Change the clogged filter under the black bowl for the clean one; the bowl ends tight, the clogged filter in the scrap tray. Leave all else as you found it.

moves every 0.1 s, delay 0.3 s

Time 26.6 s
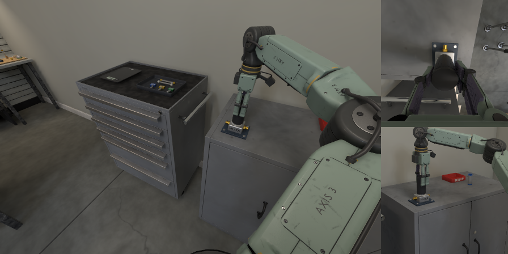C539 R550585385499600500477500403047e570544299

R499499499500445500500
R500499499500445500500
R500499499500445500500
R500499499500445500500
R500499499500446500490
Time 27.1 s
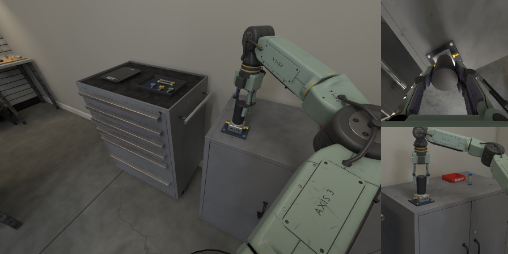C539 R550585385500600500572500431047e571548300

R500499499500444500500
R500499499500445500500
R501499499500445500500
R501499499500446501500e501499499
R501499499500444500500
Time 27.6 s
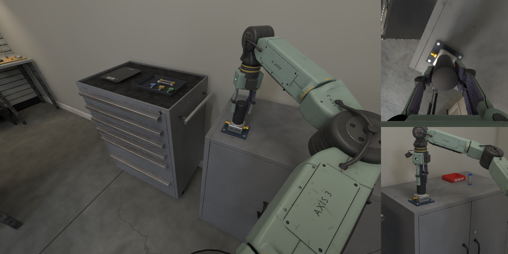C539 R550585385500600500596500527047e571551301

R501499499500445500500
R501499499500445500500
R501499500500446500500e499497499
R501499500500444500500e498493499
R501499500500444500500
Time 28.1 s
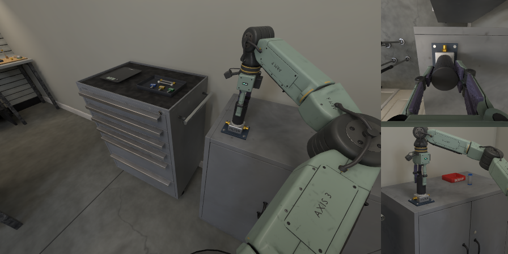C539 R550586385500600500527500596047e572553302

R501499500500445500500
R501499500500445500500
R501499500500446500500e499495499
R501499500500445500500
R500499500501446500500
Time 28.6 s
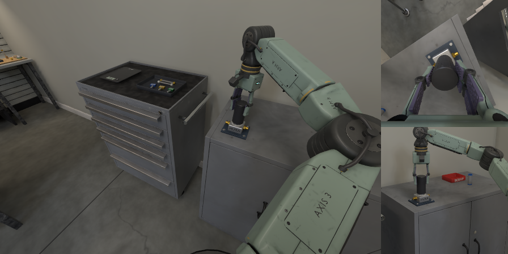C539 R550585385500600500431500572047e572553302

R500499501501448500500
R500499501500466500500
hold
hold
hold
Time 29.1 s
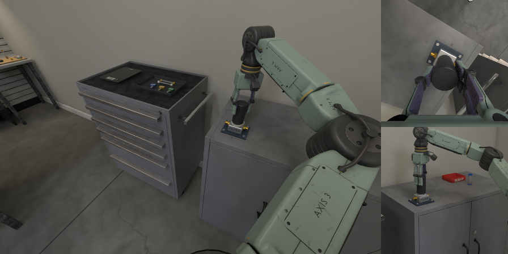C539 R550585385500600500400500491047e572554302

R500500500500500500500
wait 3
R500499500500502500510
R500499500500508500508
R500499500500526500500
R500500500500545500500
R500500500500553500500
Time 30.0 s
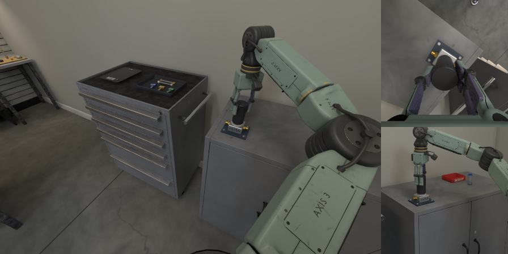C539 R550585385500600500400500494052e572553302

R499500500500554500500
R500500500500555500500
R500500500500555500500
R500500500500556500500
R500500500500554500500
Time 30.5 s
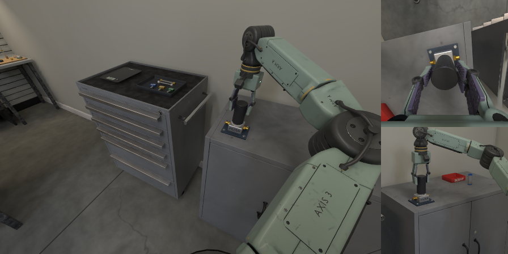C539 R550585385500600500436500577055e571550301

R500500500500554500500
R500500500500554500500
R500499500500555500500
R500500500500555500500
R500500500500556500500
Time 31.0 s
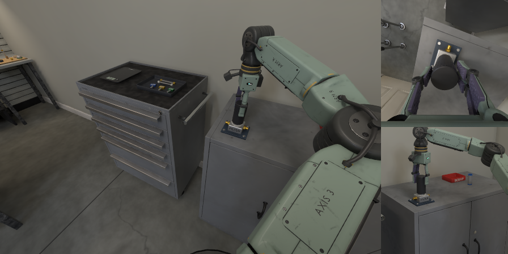C539 R550585385500600500535500594055e570546300

R500500500500555500500
R500499500500555500500
R500499500500556500500e499497499
R500500500500555500500
R501501500500555500500
